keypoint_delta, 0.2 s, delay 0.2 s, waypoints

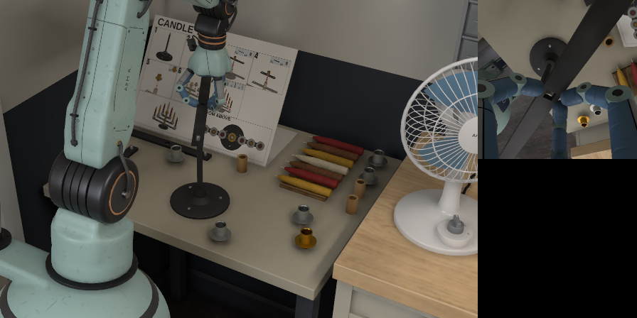R -53 817 1448, -7 100 -5, 100 7 -2, 18, tips 0 -26 133, 7 9 130, -10 9 130. Base. Camera 1039, 1 55 83, 100 -2 0

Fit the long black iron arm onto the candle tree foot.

R494496485520501495488499509t500520486i499482492m501484493
